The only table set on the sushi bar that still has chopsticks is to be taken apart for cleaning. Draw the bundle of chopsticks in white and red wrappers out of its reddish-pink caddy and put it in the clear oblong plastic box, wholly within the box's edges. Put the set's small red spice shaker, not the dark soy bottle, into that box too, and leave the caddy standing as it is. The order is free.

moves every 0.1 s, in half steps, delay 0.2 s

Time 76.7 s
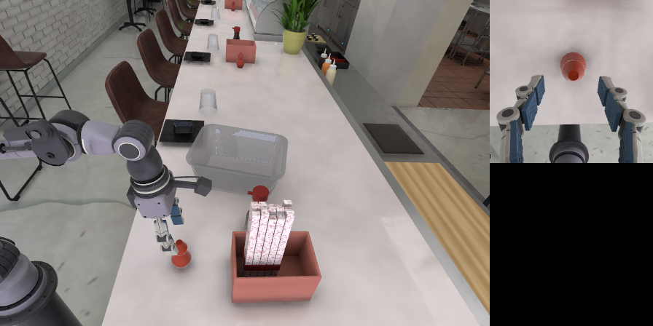C540 R470620336516599501501500400063

hold
hold
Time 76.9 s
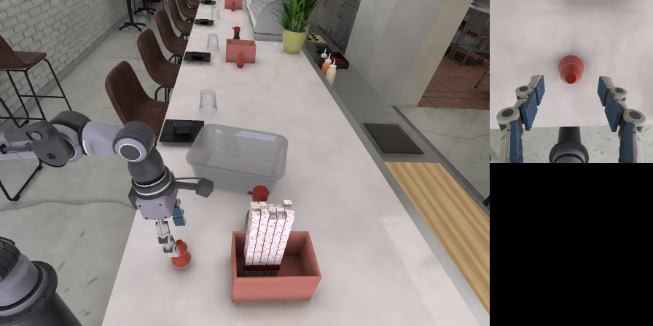C540 R470620336517599500500500400063

R499516502
R499534502501500502500
R504544501
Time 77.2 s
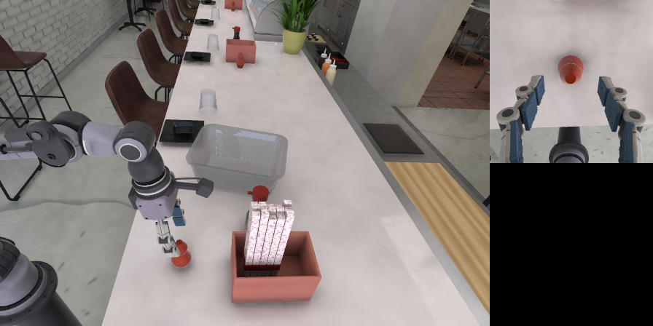C540 R470620336517599500500500400063

R508546500
R508538500
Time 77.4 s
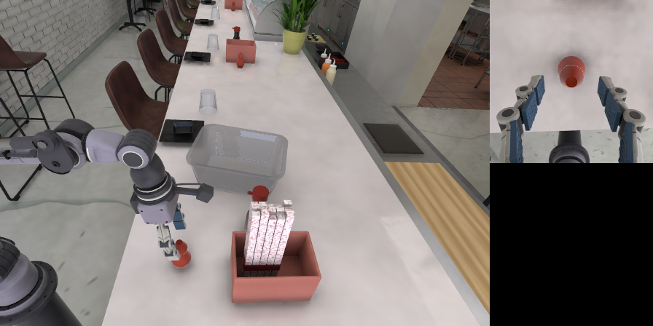C540 R470625336516599500500500400063

R506526500
R504514501
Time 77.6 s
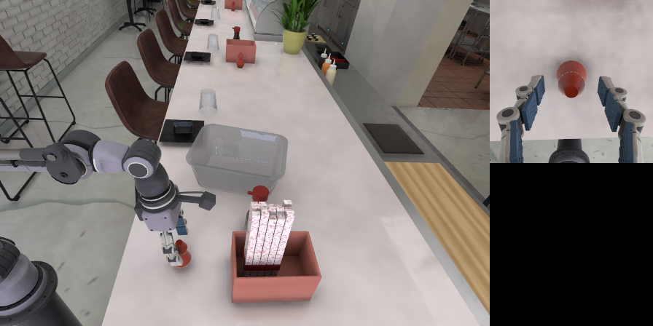C540 R471630336516599500500500400063

hold
R500500500
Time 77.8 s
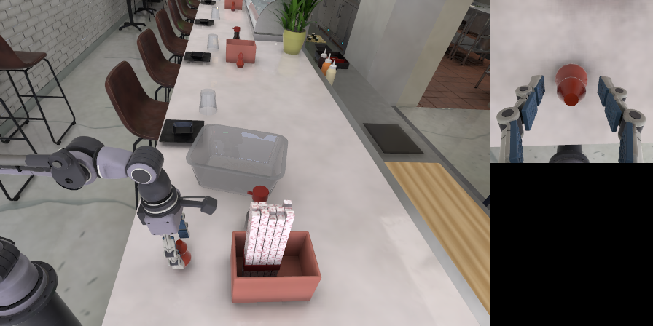C540 R472632336516599500500500400063

hold
R500500500500502500464
hold
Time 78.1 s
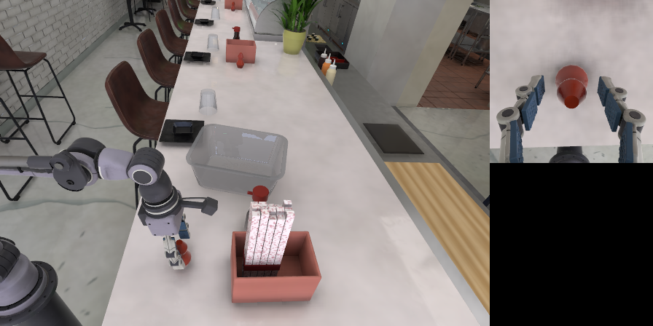C540 R472633336516599500500500400063

R500500500
hold
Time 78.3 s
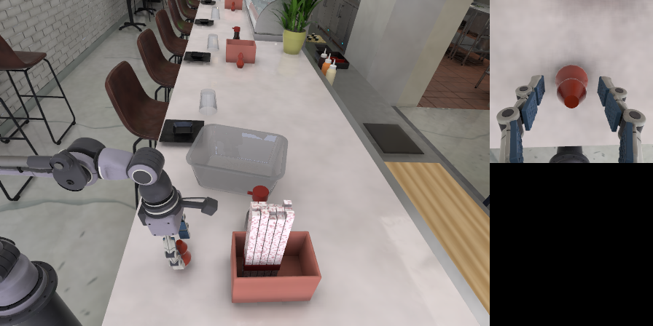C540 R472632336516599500499500400060

R501496502
R502480514
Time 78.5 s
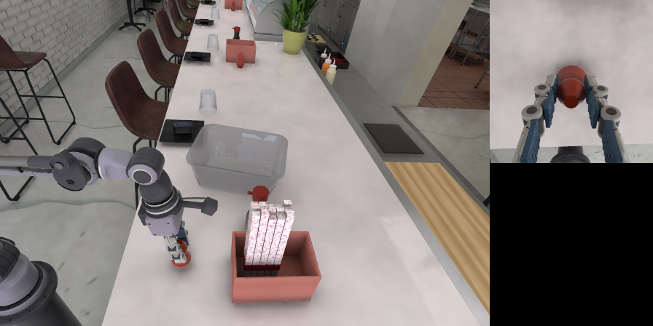C540 R472632336516599500499500400030

R502462531499498498500
R504452555501498496500
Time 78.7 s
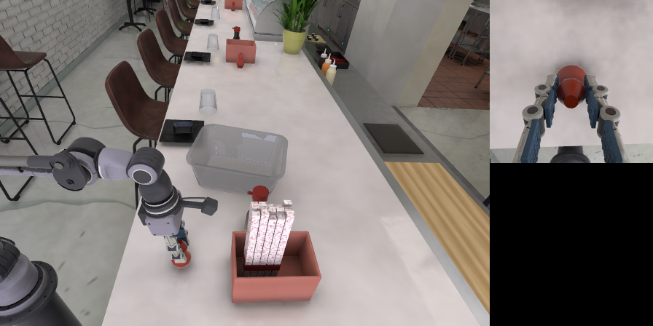C540 R472632336516599500499500400030

R506446575503498495500
R507442587503498495500
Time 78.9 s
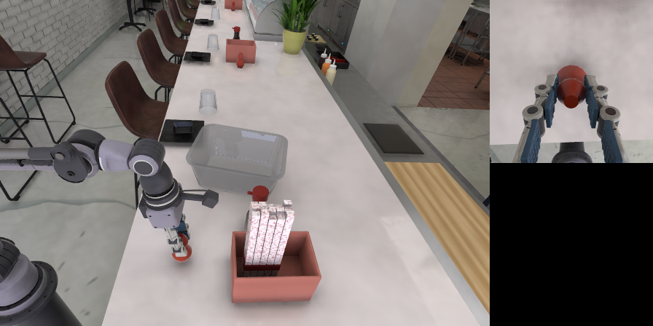C540 R472628339516599500500500400030

R506436594503496495500
R507432595502496493500
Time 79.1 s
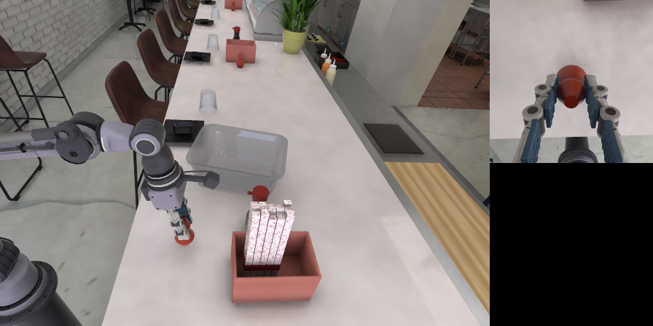C540 R473622347518598501500501400030

R506432594504498493500
R506434594505498495500
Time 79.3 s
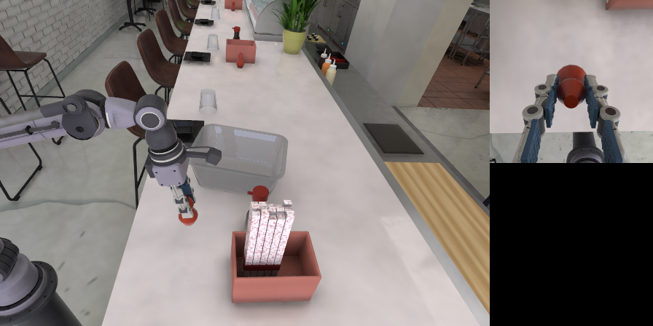C540 R474616357520598502502501400030

R506440598505496495500
R508456606504496493500
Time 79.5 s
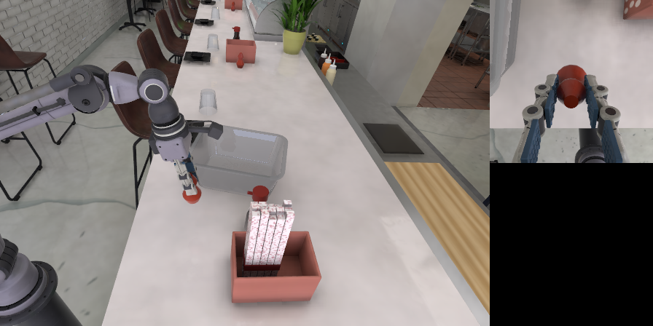C540 R475608367522597503502502400030

R509474609504496493500
R512494613
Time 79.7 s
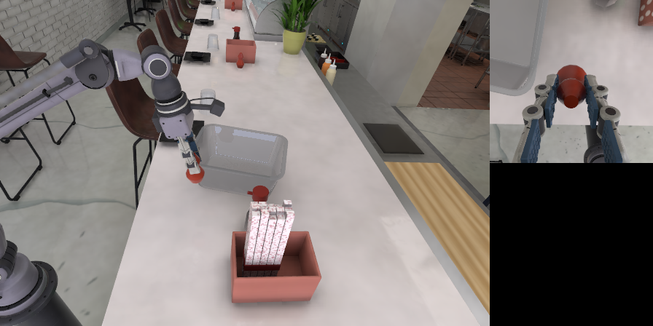C540 R475601377524597504504503400030

R516510612503498497500
R517522603
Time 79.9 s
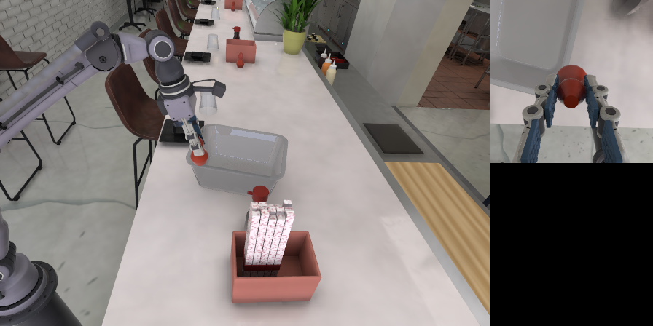C540 R476598389526596506505504400030

R516530589502498499500
R515536564501498504500
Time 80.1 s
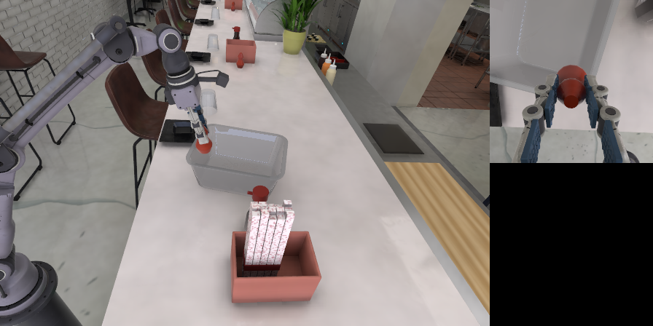C540 R478599401527596506506505400030

R515536540499500504500
R509522518
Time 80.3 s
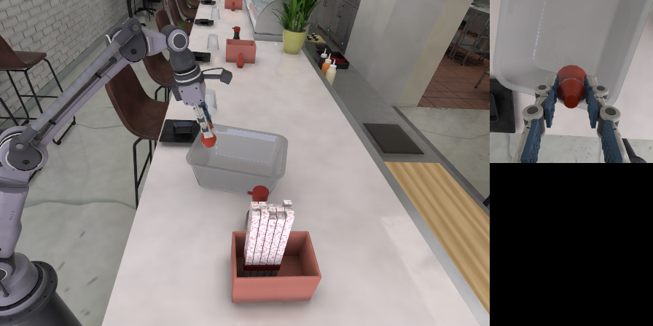C540 R480602411527596507506505400030

hold
R500500500
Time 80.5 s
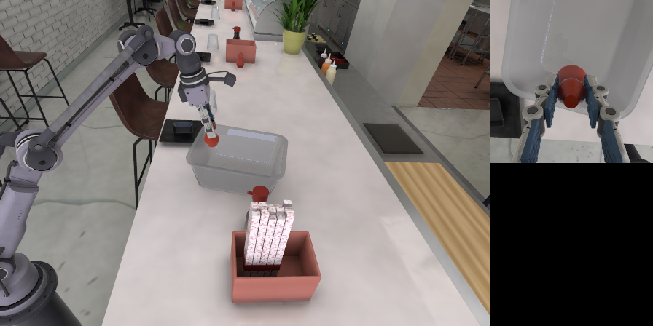C540 R481606416526596506506505400030

hold
R500502500501500502500
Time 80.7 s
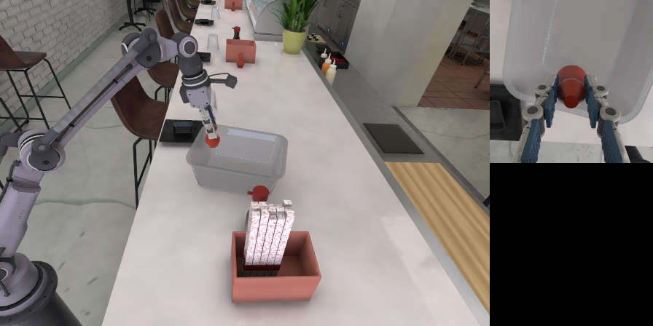C540 R482607417526596506506505400030

R502516501499500502500
R505532503497502505500
R506544507498504507500
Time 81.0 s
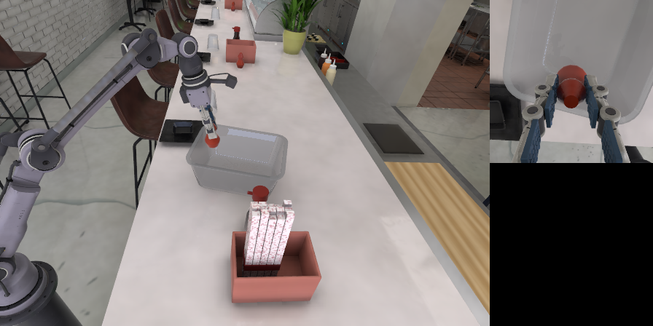C540 R482607417525597506506505400030

R506554507498504507500
R506560507496504507500
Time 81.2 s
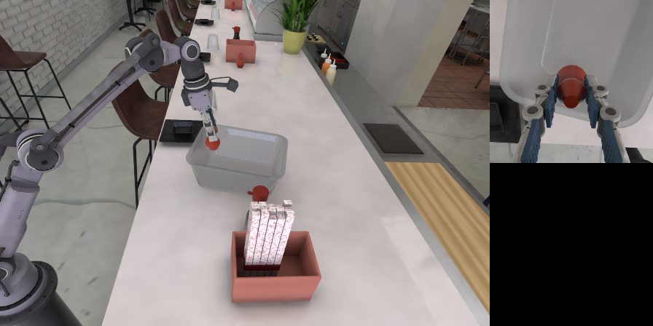C540 R482611417524597505506504400030

R505558509496504507500
R505552509496504507500
